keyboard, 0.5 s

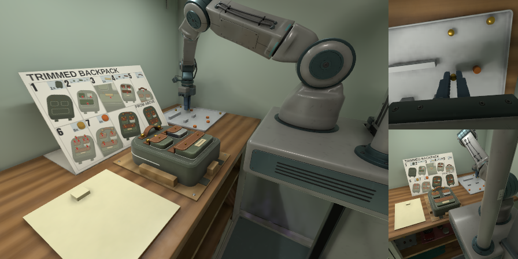R -33 287 957, 0 100 0, 50 0 87, 11. Base. Camera 324, 1 40 92, 100 -3 0

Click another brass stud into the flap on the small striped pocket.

> a13 r37 s90 x11
